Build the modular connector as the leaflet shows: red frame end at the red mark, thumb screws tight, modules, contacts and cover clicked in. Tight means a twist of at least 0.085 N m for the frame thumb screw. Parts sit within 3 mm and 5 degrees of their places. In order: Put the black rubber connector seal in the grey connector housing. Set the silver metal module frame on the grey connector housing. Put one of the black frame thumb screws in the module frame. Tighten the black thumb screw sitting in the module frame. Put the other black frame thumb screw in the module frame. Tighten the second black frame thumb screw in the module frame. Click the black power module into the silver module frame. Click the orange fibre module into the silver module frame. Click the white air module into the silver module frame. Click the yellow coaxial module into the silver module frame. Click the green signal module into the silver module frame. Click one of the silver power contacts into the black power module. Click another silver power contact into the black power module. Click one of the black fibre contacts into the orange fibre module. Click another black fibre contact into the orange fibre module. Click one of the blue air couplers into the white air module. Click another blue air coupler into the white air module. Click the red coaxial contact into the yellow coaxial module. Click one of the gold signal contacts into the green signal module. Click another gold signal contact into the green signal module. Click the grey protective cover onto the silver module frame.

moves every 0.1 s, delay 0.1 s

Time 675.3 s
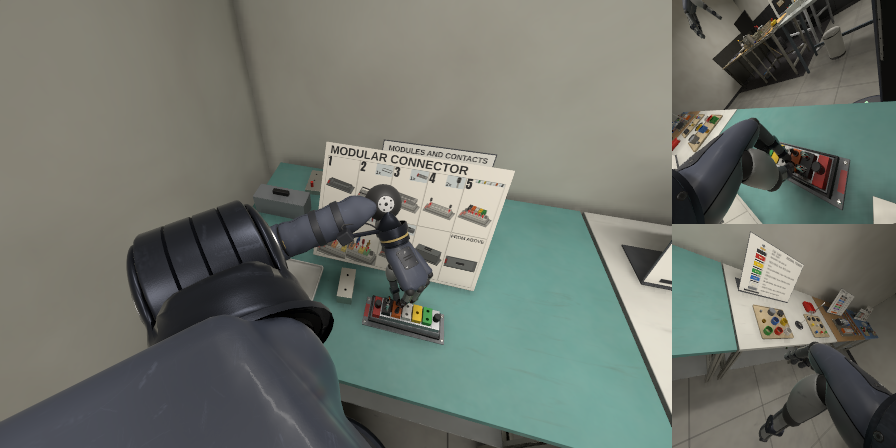C549 R625581199500600500585500552096t515488623i521606624m504606625r487607622l472604602e563512120 L535647321503599490448511585000t515462623i516446626m506455563r490458556l478458551e451619327 E559549

L500501500
L500498500
L500497501
hold
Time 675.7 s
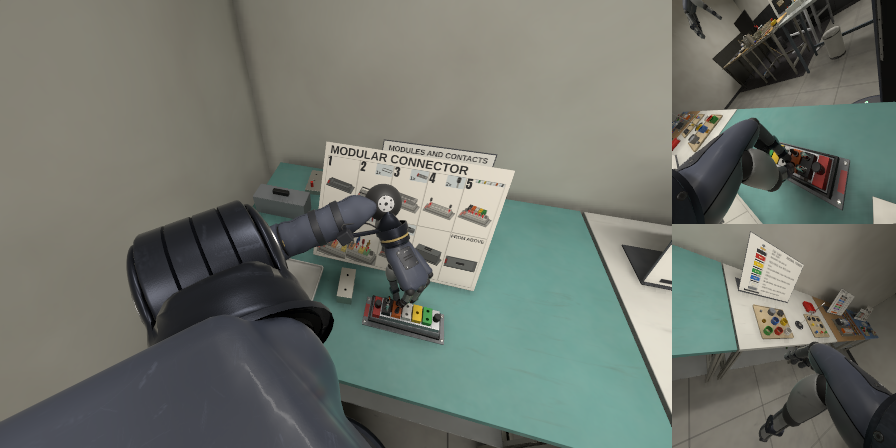C549 R625581199500600500585500552096t515488623i521606624m504606625r487607622l472604602e563512120 L535647320503599490448511585000t515463624i516446626m506455563r490458556l478458551e451619327 E559549

hold
L500498500t501493498i502510496
L500495501t500498499i500503499
L498482502500498500500t500501500i500499500
L496468506501495501500t500502500i500498500
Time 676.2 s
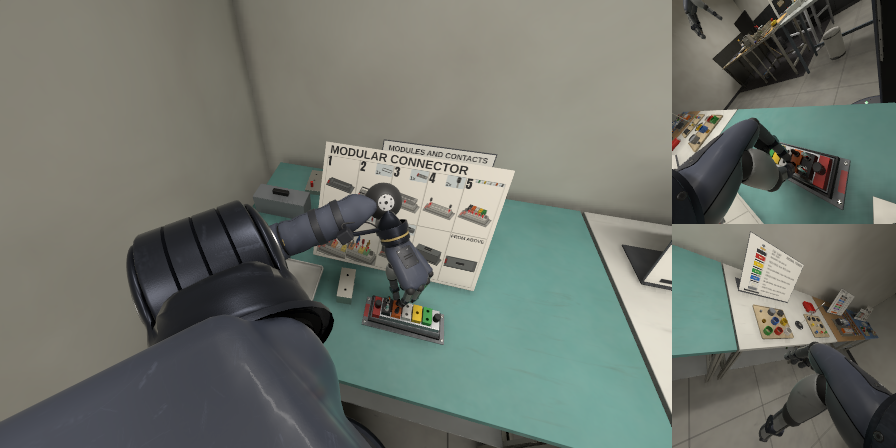C549 R625580199500600500585500552096t515488623i521606624m504606625r487607622l472604602e563512120 L535644321504599489447511584000t515463623i516446626m506455563r490458556l478458551e451618328 E559549

L487467518503485502500t500505500i499494500m500500501r500500501l500500501e486490505
L480471530505474503500t500506501i499491500m500501505r500500503l501502503e473489498
L475474535505468503500t500503501m500501504r500501503l500501503e468489492
L475474536506467502500i499496500m500501507r500502507l501502505e472492490
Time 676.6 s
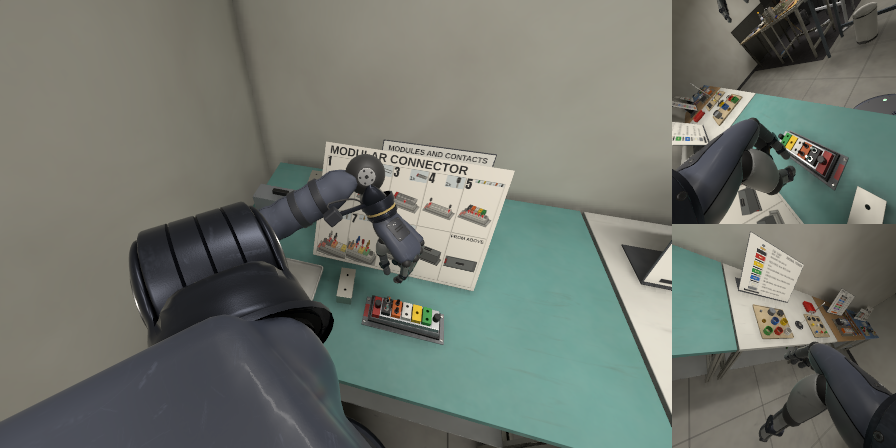C549 R625581199500600500585500552096t515488623i521606624m504606625r487607622l472604602e563512120 L527630332502600496422504563006t515468624i516438626m506456566r490458559l478460554e442614328 E559549

L476474536506467501500m500500504r500501505l500500503e477495488
L476474536506468500500t500501500m500499504l500500503e482497488
L474475537506468500500i500501500m500500502r500500502l500500502e486500488
L471476538506468499500m500500502r500500502
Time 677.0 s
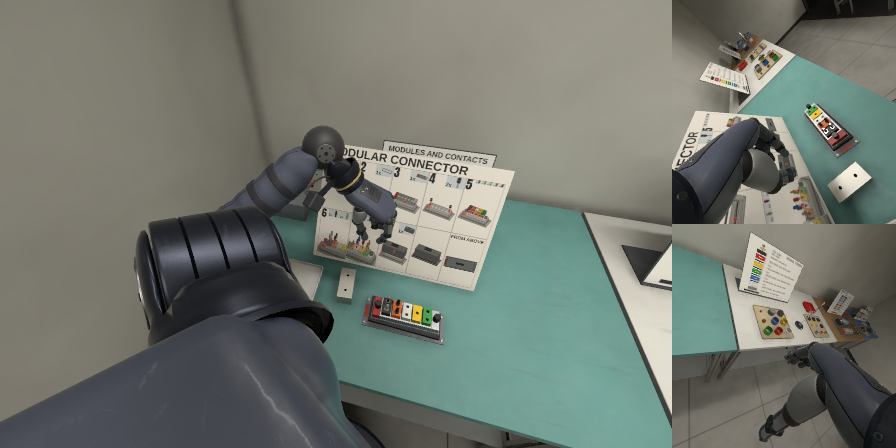C549 R625581199500600500585500552096t515488623i521606624m504606625r487607622l472604602e563512120 L516619348502600506402501519007t515469624i515437626m507456572r490459564l478460558e433613323 E559549

L466476538505469498500m500500502
L461478537503471497500m500500502l501500501
L457483535501475497500
L456487532499479497500
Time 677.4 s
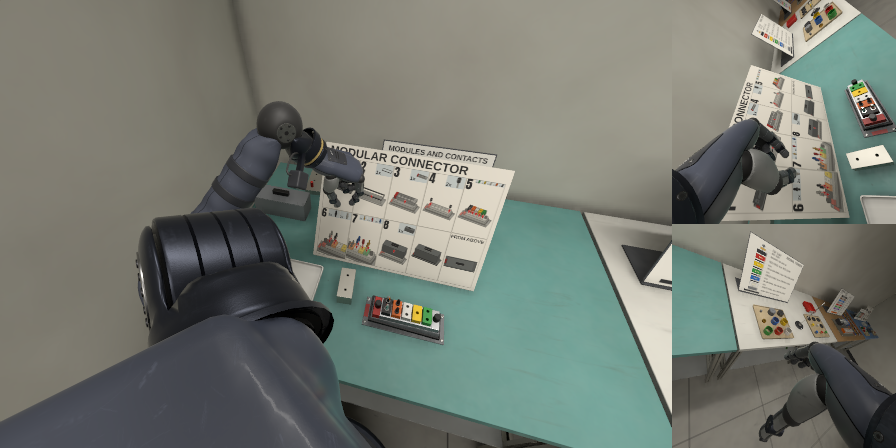C549 R625581199500600500585500552096t515488623i521606624m504606625r487607622l472604602e563512120 L500609364503599511403505477007t515469624i515438626m507457574r490459565l479460559e430614317 E559549

L458492528498484497500
L460496526497488497500
L462501532495491498500
L464507540494494499500
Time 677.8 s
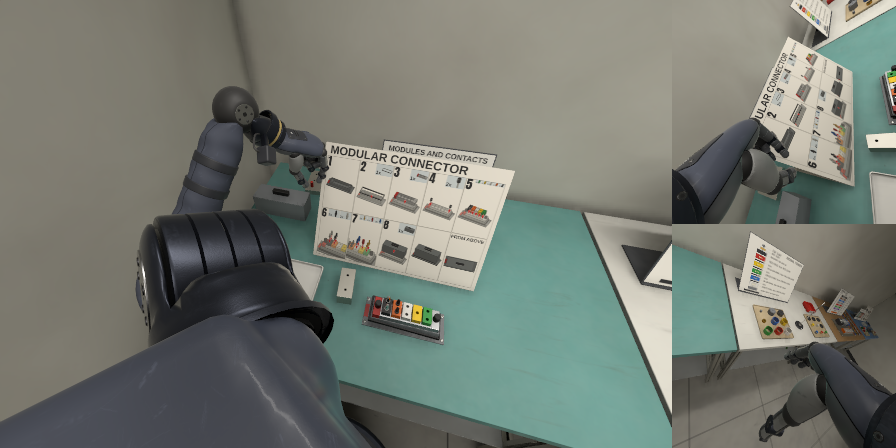C549 R625581199500600500585500552096t515488623i521606624m504606625r487607622l472604602e563512120 L483607376506600507410508458007t515469624i515438626m507457574r490459566l479460559e428613315 E559549

L473516548495498499500
L485524552495502500500
L496529552495505501500
L503532552496507502500
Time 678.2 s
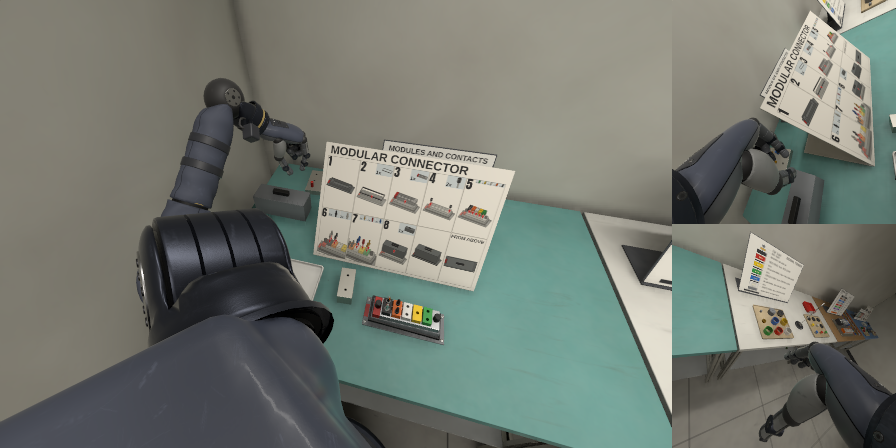C549 R625581199500600500585500552096t515488623i521606624m504606625r487607622l472604602e563512120 L475616397507600498409505458007t515469624i515438626m507457574r490459566l479460559e429607325 E559549

L507533551497509502500
L508533551497508501500
L510533550498501501500
L512533549499493502500
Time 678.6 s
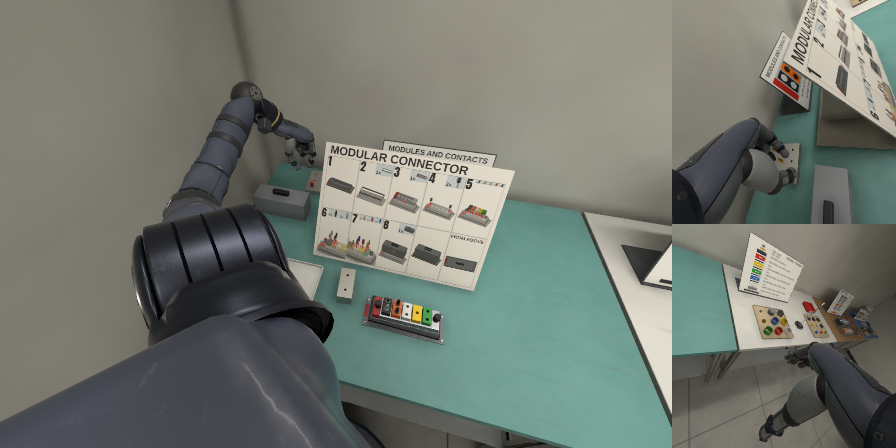C549 R625581199500600500585500552096t515488623i521606624m504606625r487607622l472604602e563512120 L478630418505600491406502466007t515469624i515438626m507457574r490459566l479460559e438596341 E559549

L515532545501483504500
L519530541503474505500
L521526533505469504500
L520521526505468503500
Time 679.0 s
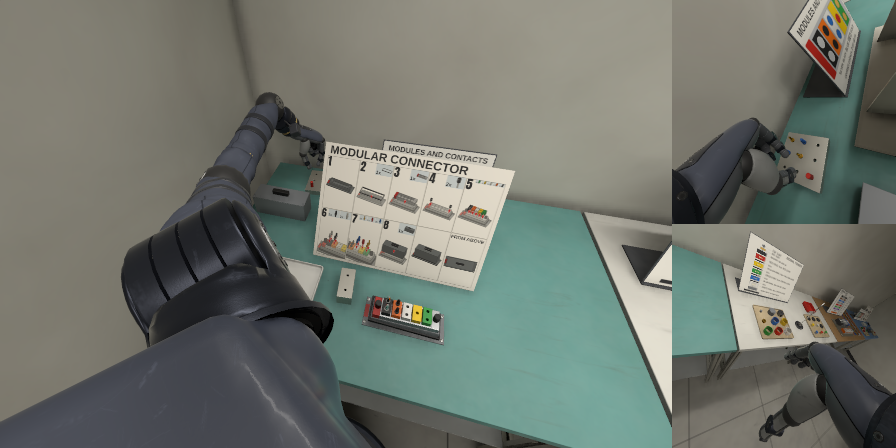C549 R625581199500600500585500552096t515488623i521606624m504606625r487607622l472604602e563512120 L484643436502600494423497436007t515469624i515438626m507457574r490459566l479460559e449594348 E559549

L517517520505471502500
L515513515505475502500
L511508509504484502500
L506504504502493501500
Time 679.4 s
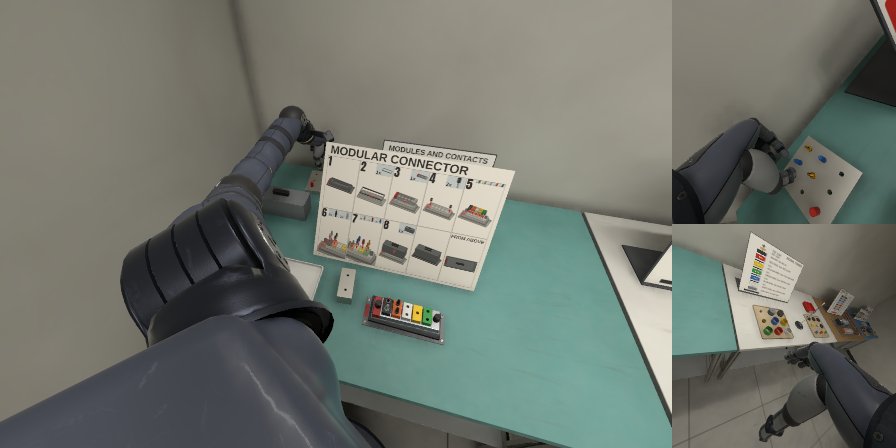C549 R625581199500600500585500552096t515488623i521606624m504606625r487607622l472604602e563512120 L490648443500600499450499414007t515469624i515438626m507457574r490459566l479460559e453599347 E559549

L502501501501497500500
hold
hold
hold
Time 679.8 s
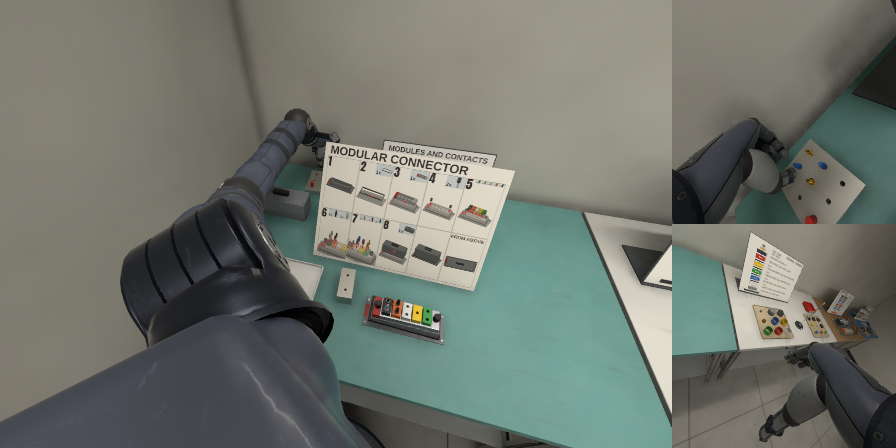C549 R625581199500600500585500552096t515488623i521606624m504606625r487607622l472604602e563512120 L490649443500600500452500412007t515469624i515438626m507457574r490459566l479460559e454599347 E559549

L500508500
L499515500
L499516500
L500513500
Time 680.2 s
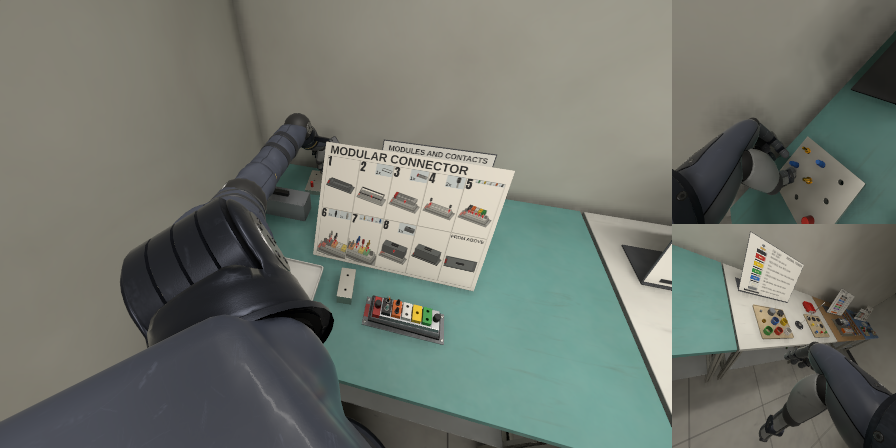C549 R625581199500600500585500552096t515488623i521606624m504606625r487607622l472604602e563512120 L490653443500600500452500412007t515469624i515438626m507457574r490459566l479460559e455600347 E559549

L501507500
L500502500
hold
hold
Lt500495500i501506500
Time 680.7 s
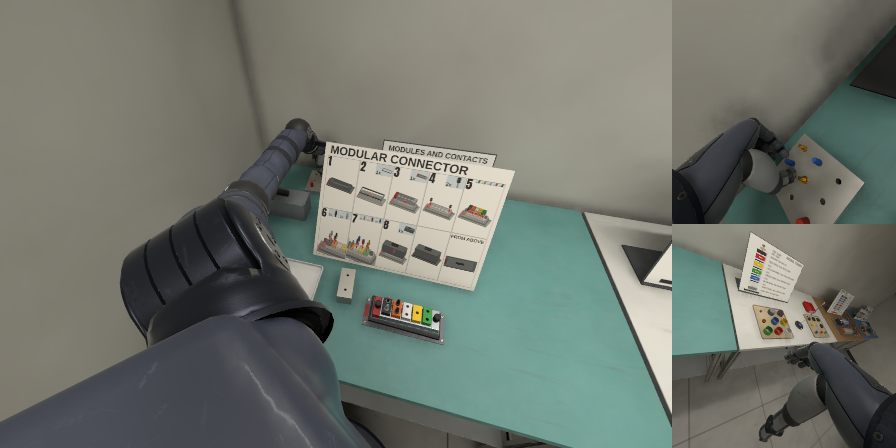C549 R625581199500600500585500552096t515488623i521606624m504606625r487607622l472604602e563512120 L490655443500600500452500412007t515469624i515438626m507457574r490459566l479460559e456601347 E559549

hold
Lt500495500i501507500
Lt500495500i501507500
Lt500498500i500505500
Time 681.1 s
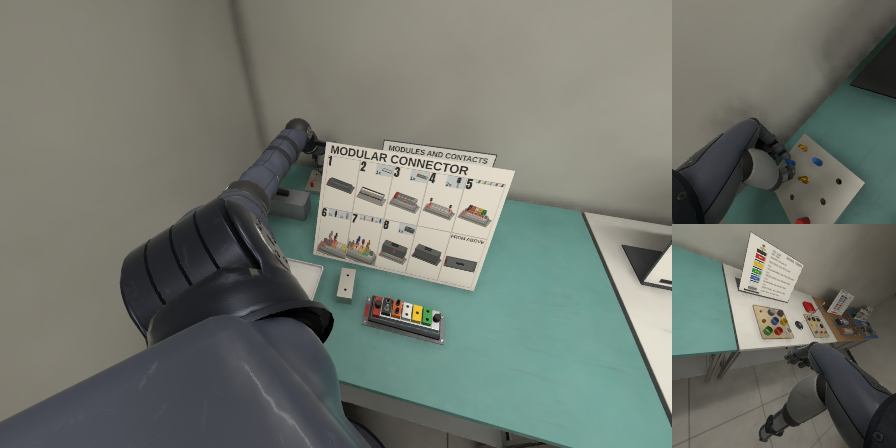C549 R625581199500600500585500552096t515488623i521606624m504606625r487607622l472604602e563512120 L490655443500600500452500412000t515464625i516444627m507457574r490459566l479460559e456601347 E559549

Lt501495498i501506497
Lt501491497i502510496m500500497r500500498l500500498
Lt501487496i502512495r500500497
L500498500t501488496m500500497l500500497
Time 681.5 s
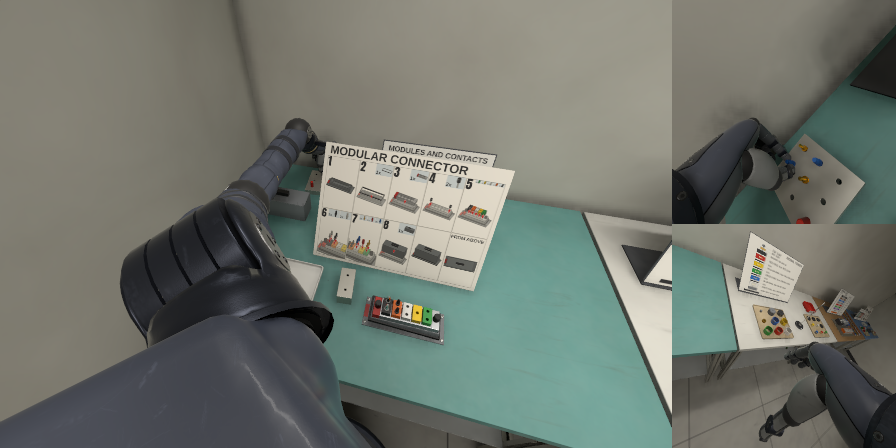C549 R625581199500600500585500552096t515488623i521606624m504606625r487607622l472604602e563512120 L490655443500600500452500412000t515464624i516446626m507456572r490459564l479460558e456600347 E559549

L500494499t501488496m500500497r500500497
L500490500m500500497r500500497l501499498
L500489500t501490497i502511496m500500497l501499498
L500490500t500494498i501507498m500500497r500500497l500500498
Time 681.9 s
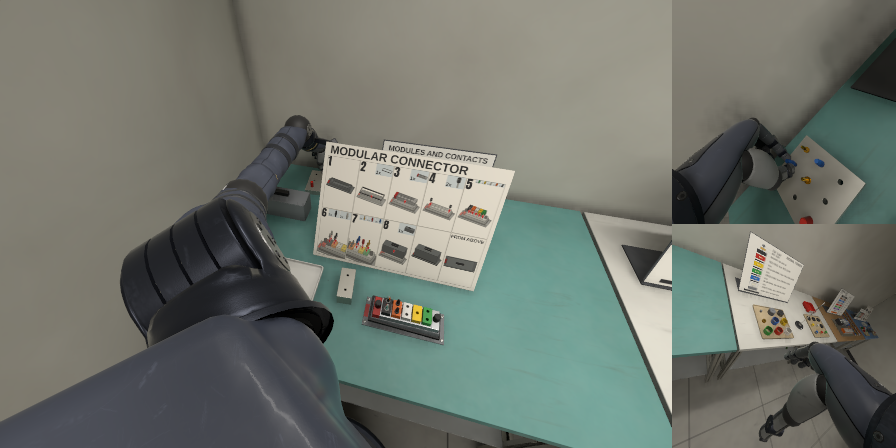C549 R625581199500600500585500552096t515488623i521606624m504606625r487607622l472604602e563512120 L490652443500600500452500412000t515463624i516445626m507456568r491459561l479460555e455600347 E559549

L500494500t501495498i501506498m500500497r499499498l500500498
Lm500499499
hold
Lm500500501l500500501
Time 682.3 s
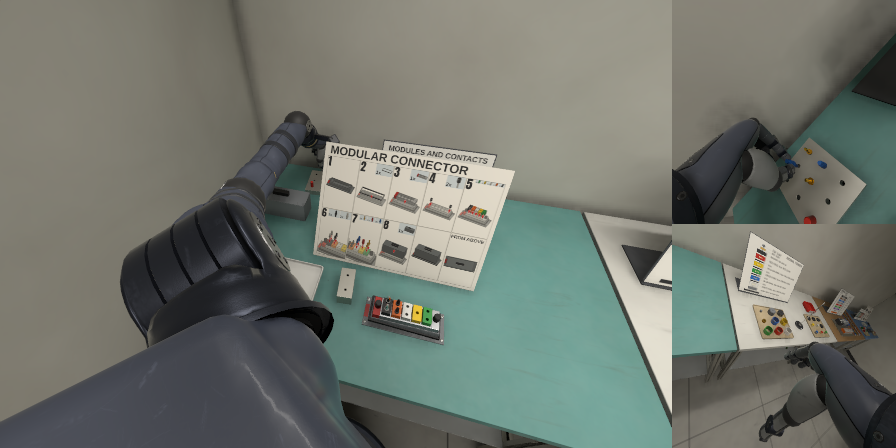C549 R625581199500600500585500552096t515488623i521606624m504606625r487607622l472604602e563512120 L490650443500600500452500412000t515464624i516445626m507456566r490459559l479459553e454599347 E559549

hold
hold
L496483493495501498500
L492466485490503496500
L488456477489505496500t500493498
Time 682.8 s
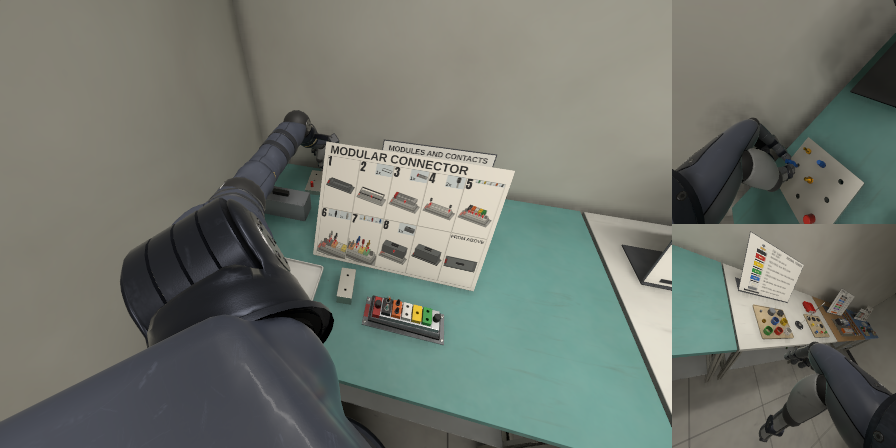C549 R625581199500600500585500552096t515488623i521606624m504606625r487607622l472604602e563512120 L489648442501600497452498412000t515464624i516445626m507456567r490459559l478459554e453599347 E559549

L486456469490508495500t500492498i501508497l501500500
L485459462493511495500t500491498i501509497m500500499r500499499l500500499e472499487
L484465456498514496500t501490497i502510496m500499498r500499498l500499498e472509480
L484473450502517498500t501489496i502511496m500500497e473517472
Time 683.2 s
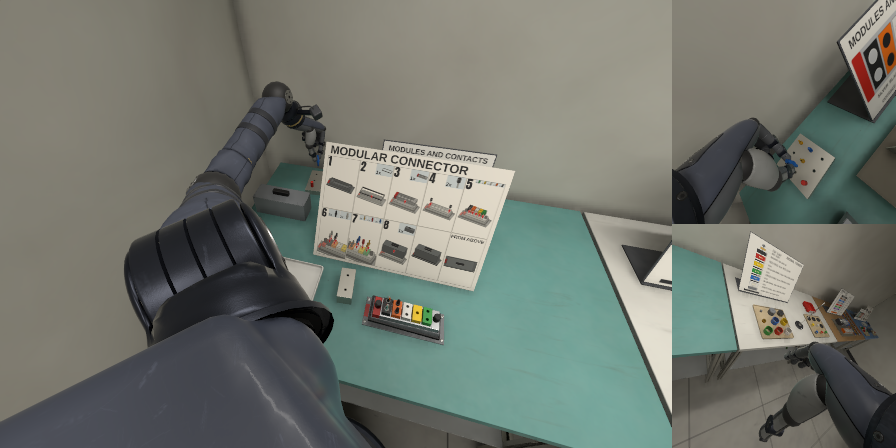C549 R625581199500600500585500552096t515488623i521606624m504606625r487607622l472604602e563512120 L484628427507598484440491421000t515464624i516445626m507456566r490458558l478459553e439597342 E559549

L483477446506520499500t501488496i502512496m500499498r500499498
L482480445508521499500m500500498l500500499
L483483444509522500500
L489485443508524501500
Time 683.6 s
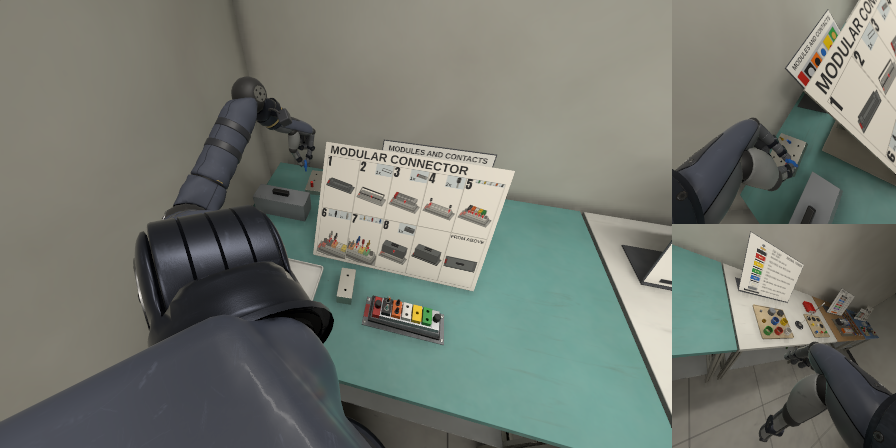C549 R625581199500600500585500552096t515488623i521606624m504606625r487607622l472604602e563512120 L476619404505600493420500440000t515463624i516445626m507455563r490457556l478458551e430606327 E559549

L497488442508526501500
L509492443507529501500
L521496446506531502500e492504484
L532500452504532503500e487492494
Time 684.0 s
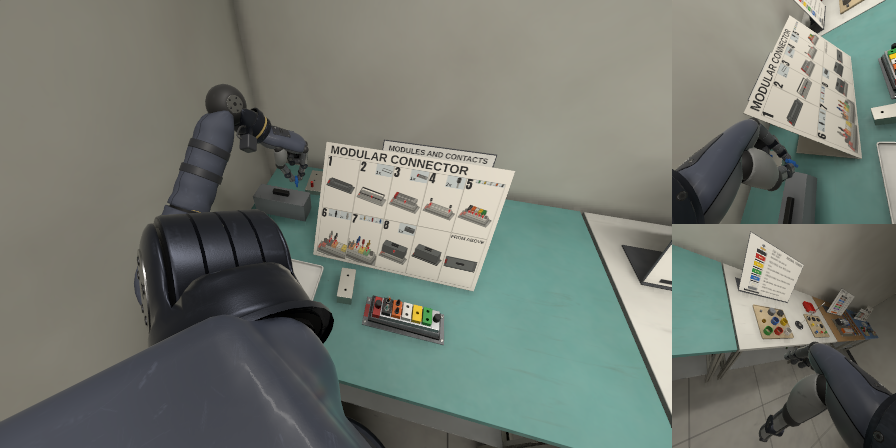C549 R625581199500600500585500552096t515488623i521606624m504606625r487607622l472604602e563512120 L478615381503600504403504476000t515463624i516446626m507455563r490457556l478459551e425611316 E559549

L539504456503531503500e491489503
L543507460502530502500e500492511
L546508463501530502500
L547508464501530502500
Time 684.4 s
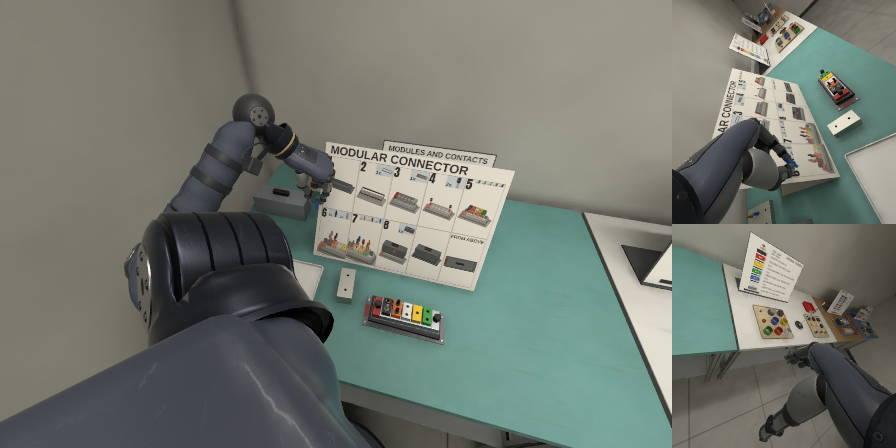C549 R625581199500600500585500552096t515488623i521606624m504606625r487607622l472604602e563512120 L494617363501600509402499521000t515463624i516446626m507455563r490457556l478459551e424607320 E559549

L547508463501530502500
L547508463501530503500
L546508463501530503500e526482539
L542510463500529503500e534489535
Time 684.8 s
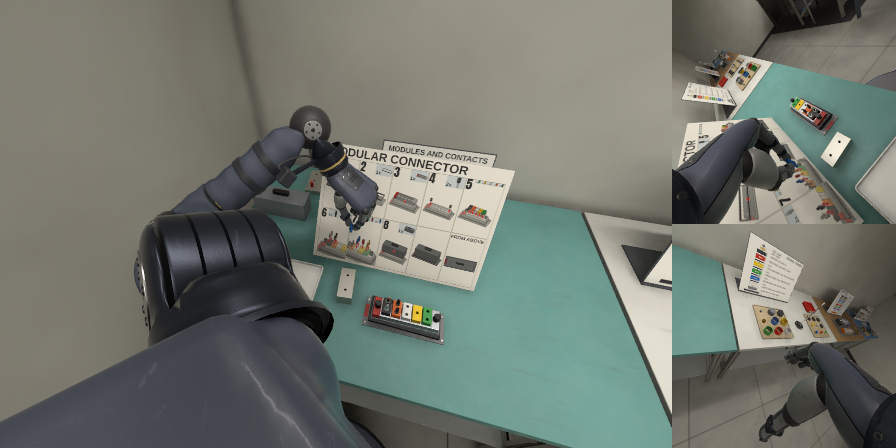C549 R625581199500600500585500552096t515488623i521606624m504606625r487607622l472604602e563512120 L514620347500599511421493561000t515463624i516445626m507455563r490457556l478459551e432600335 E559549

L539513464499529502500e541496529
L535518462497530503500e546506521
L531523460495531503500e550514513
L526527459492532503500e550522502
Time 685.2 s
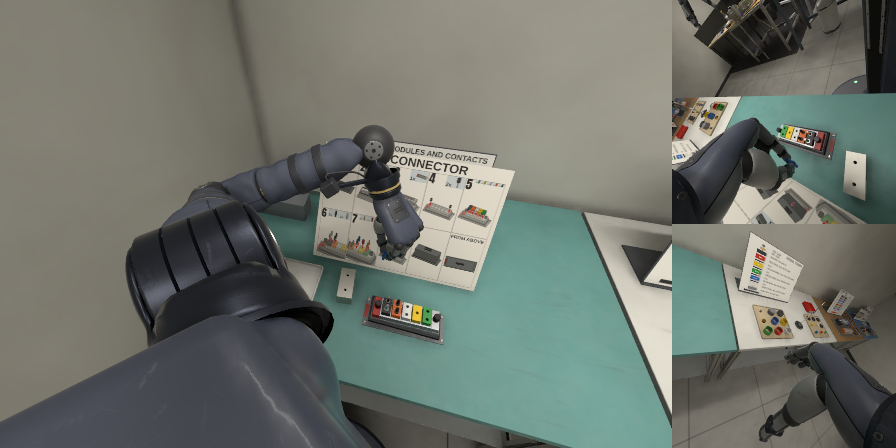C549 R625581199500600500585500552096t515488623i521606624m504606625r487607622l472604602e563512120 L530627331498600508455492589000t515463624i516445626m507455563r490457556l478459551e452601345 E559549

L522530460491531503500
L516528468492524502500e535518493
L509524479495515500500e519506498
L504516490497508500500e507501501
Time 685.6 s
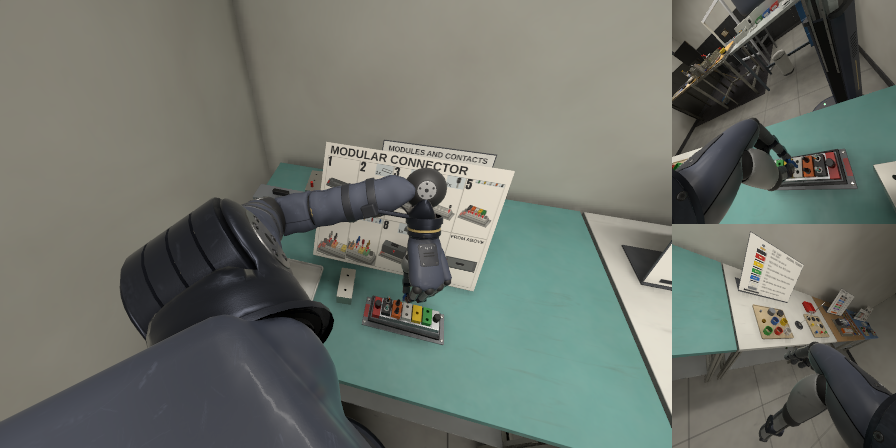C549 R625581199500600500585500552096t515488623i521606624m504606625r487607622l472604602e562512120 L538639316496600498493502600000t515463624i516445626m507455563r490457556l478459551e467608343 E559549

L501508496
Lt501491497i502511496
L500500500500500499500t501494499i501507498
L501500500t501496499i501506498m500500502r500500501l501500501
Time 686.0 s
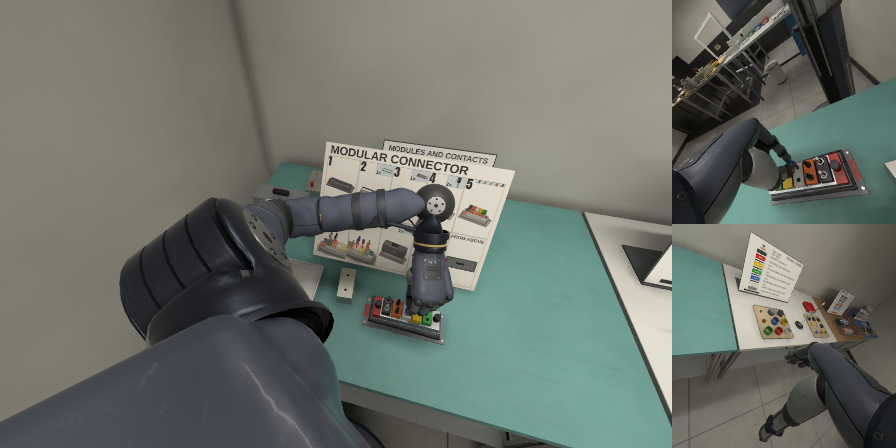C549 R625581199500600500585500552096t515488623i521606624m504606625r487607622l472604602e563512120 L539642314496600497498503600000t515463624i516445626m507455563r490457556l478459551e468609343 E559549

Lt501495499r500501502
Lm500500503r500501502l501501502
L500500501499500501500r500501502
L501499501498500501500
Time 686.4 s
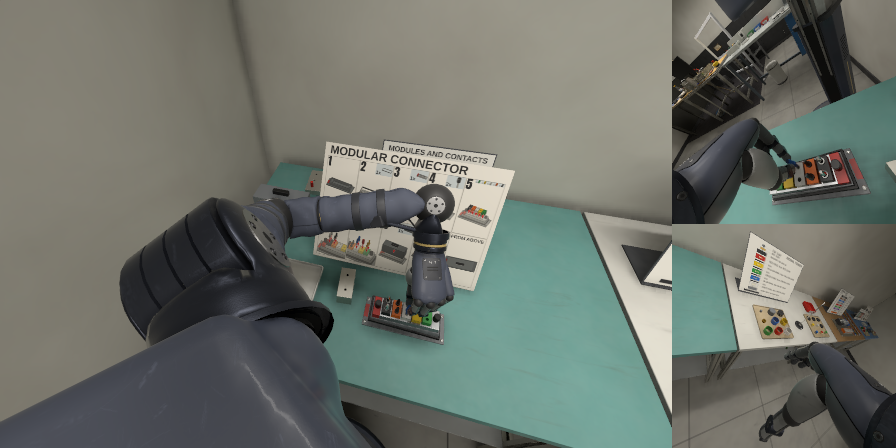C549 R625581199500600500585500552096t515488623i521606624m504606625r487607622l472604602e563512120 L539642314496600496498503600000t515464625i516446626m507455565r490458558l478459553e468609343 E559549

L502501500498500501500
L501503500
L500504500
L500505500
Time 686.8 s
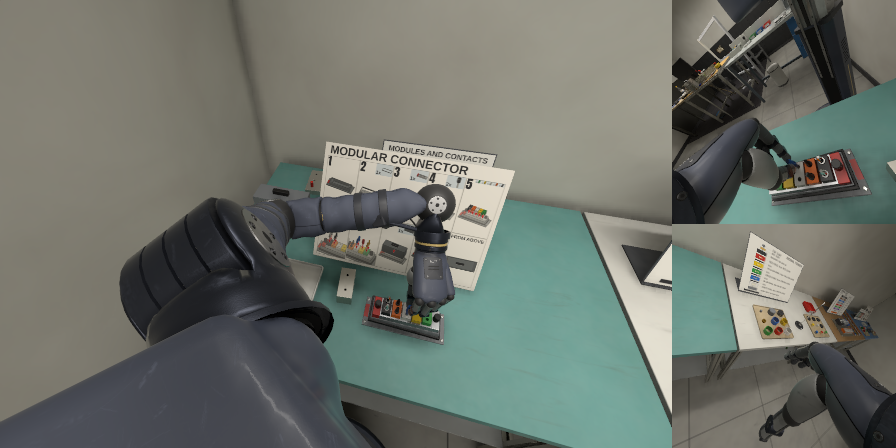C549 R625581199500600500585500552096t515488623i521606624m504606625r487607622l472604602e563512120 L540643314495600494498506600000t515464625i516446626m507455566r490458559l478460553e469609343 E559549

hold
L500502500
hold
hold
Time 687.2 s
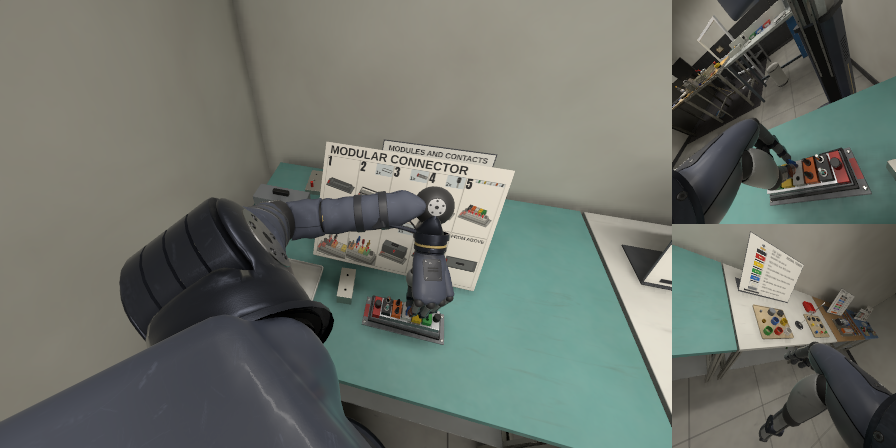C549 R625581199500600500585500552096t515488623i521606624m504606625r487607622l472604602e563512120 L540644314495600494498506600000t515464625i516446626m507455566r490458559l478460553e469609343 E559549

hold
L499503500
L499507500
L500509500
L500508500
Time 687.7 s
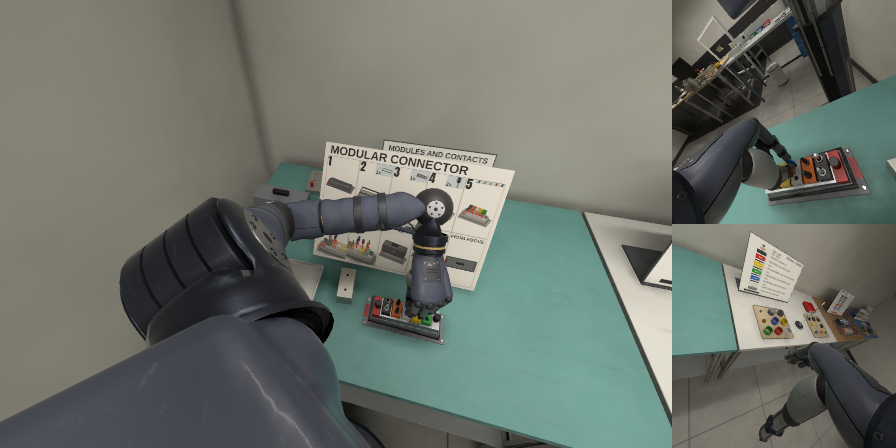C549 R625581199500600500585500552096t515488623i521606624m504606625r487607622l472604602e563512120 L540646314495600494498506600000t515464625i516445626m507455566r490458559l478460553e468610342 E559549

L500505500
Lt500493498i501507498
L500500500t500492497i501508497r500500499
L499497501t500491497i501509497m500500499r500499498l500499499
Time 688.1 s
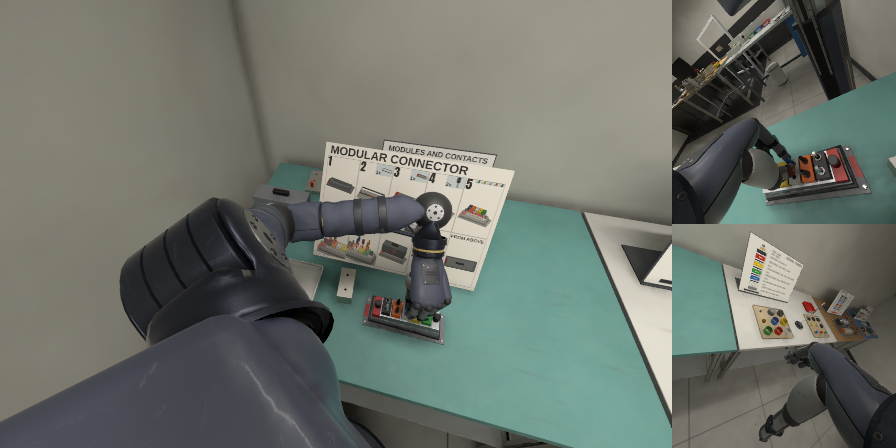C549 R625581199500600500585500552096t515488623i521606624m504606625r487607622l472604602e563512120 L540647314495600494498506600000t515464624i516446626m507455566r490458559l478460553e469610342 E559549

L499497501t501490497i502510496m500500498l500499498
L500497500t500493498i501507497
Lt501493498i502509497
Lt501491498i502510497
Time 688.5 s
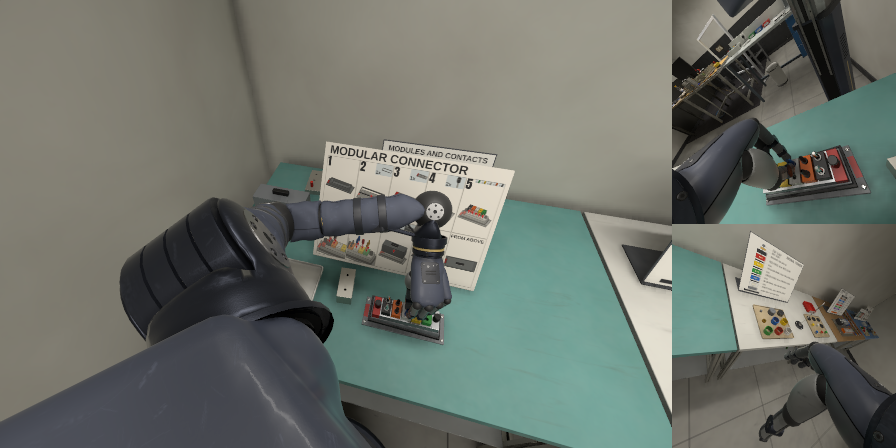C549 R625581199500600500585500552096t515488623i521606624m504606625r487607622l472604602e563512120 L540647314495600494498506600000t515463624i517445626m507455564r490458557l478459552e468610342 E559549

Lt501490497i502511496m500500499r500499499
Lt501489496i501512495
Lt501491497i501510497
Lt500497499i501503499r500501500
L500494500t500501500i500499500m500500501
L499482502500499500500t500502500i500498500
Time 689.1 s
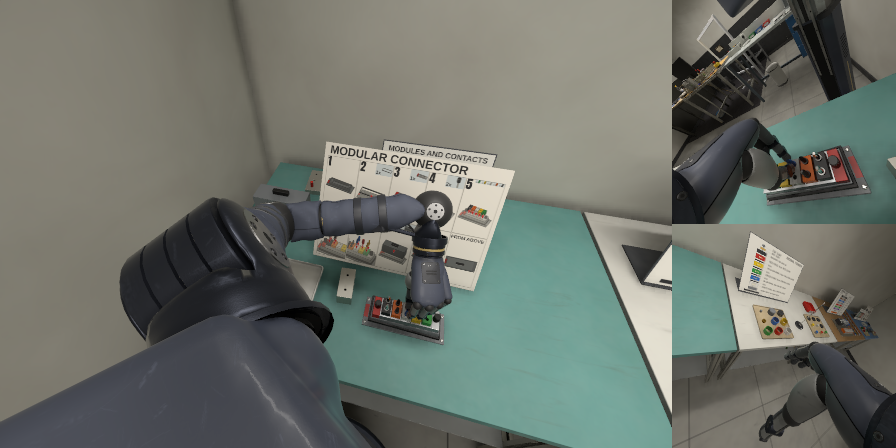C549 R625581199500600500585500552096t515488623i521606624m504606625r487607622l472604602e563512120 L540646314495600494498506600000t515464625i516445626m507455564r490458557l478459551e469610342 E559549

L497469505501496500500t500503500i500497500
L493461518502489500500t500506500i499492500m500500502r500501502l500501501
L488458531503481501500t500504500m500499503r500501504
L485458537504477500500i499496500m499501506l501502505
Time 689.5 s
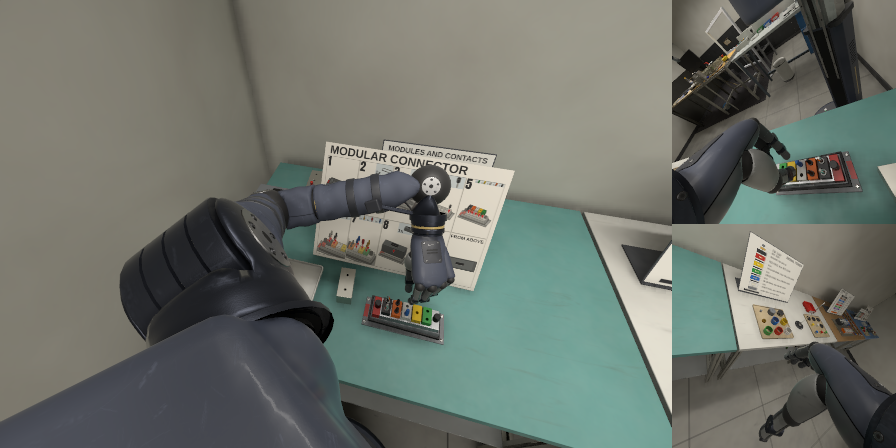C549 R625581199500600500585500552096t515488623i521606624m504606625r487607622l472604602e563512120 L537630322495600496482503598007t515469624i516438626m507455566r490459559l478459552e463602347 E559549

L485458539505476500500m499501504r500501506l501501504
L485458539504475500500m500500502
L485459539504475499500m500500502r500501504l500500502
L482461539504474499500e465464502
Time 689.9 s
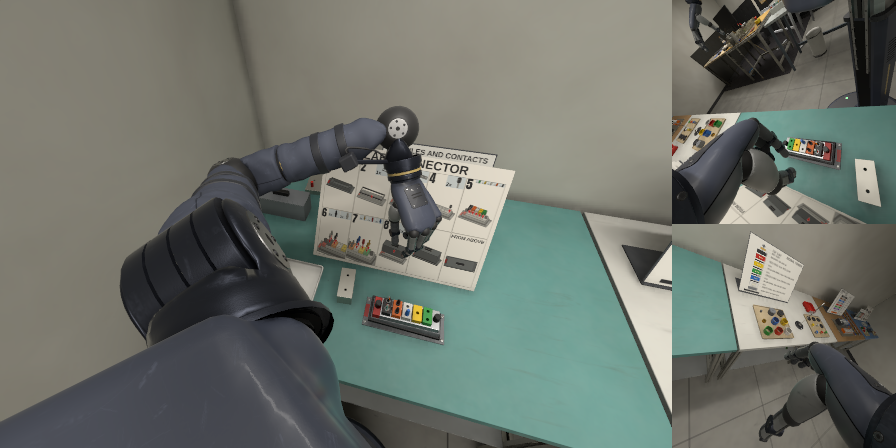C549 R625581199500600500585500552096t515488623i521606624m504606625r487607622l472604602e563512120 L530612339497600501448497585008t515469624i515437626m506456570r490460565l479461557e448587352 E559549

L479465539504474498500m500500502l500500502e467476495
L476473537503475498500m500500502e474502487
L474480534502476497500m500500502l500500502
L469487534501475497500
